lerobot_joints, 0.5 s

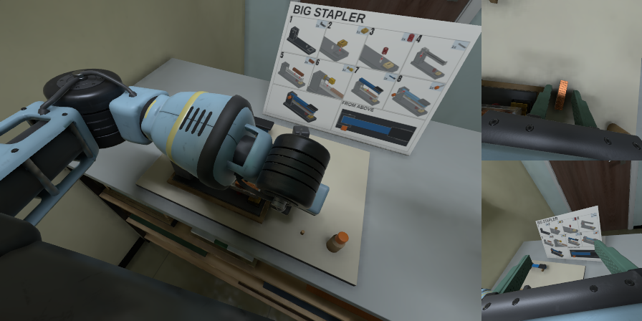R joints 101 62 -16 129 75 -84 -131, 491 -281 1193, 85 36 -38, 28 -93 -25, 110. L joints 115 15 -91 117 -121 90 88, 449 -19 837, 39 -9 -91, -25 -97 -1, 35. Torso joints 337. Base. Head 16 51. Camera 210 21 1231, 60 17 -78, 27 -96 0
{"right_j1.pos": 100.7, "right_j2.pos": 61.6, "right_j3.pos": -16.5, "right_j4.pos": 129.4, "right_j5.pos": 75.3, "right_j6.pos": -84.1, "right_j7.pos": -130.7, "right_grip.pos": 100, "left_j1.pos": 115.1, "left_j2.pos": 14.7, "left_j3.pos": -91.3, "left_j4.pos": 116.8, "left_j5.pos": -121.0, "left_j6.pos": 89.8, "left_j7.pos": 87.7, "left_grip.pos": 32, "t1.pos": 337.1, "forward.pos": 0.0, "left.pos": 0.0, "turn_left.pos": 0.0, "pan.pos": 15.8, "tilt.pos": 51.3}

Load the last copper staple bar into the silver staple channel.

{"right_j1.pos": 100.7, "right_j2.pos": 61.6, "right_j3.pos": -16.5, "right_j4.pos": 129.4, "right_j5.pos": 75.3, "right_j6.pos": -84.1, "right_j7.pos": -130.7, "right_grip.pos": 100, "left_j1.pos": 115.1, "left_j2.pos": 14.7, "left_j3.pos": -91.2, "left_j4.pos": 116.8, "left_j5.pos": -121.0, "left_j6.pos": 89.9, "left_j7.pos": 87.7, "left_grip.pos": 7, "t1.pos": 337.1, "forward.pos": 0.0, "left.pos": 0.0, "turn_left.pos": 0.0, "pan.pos": 15.7, "tilt.pos": 51.3}
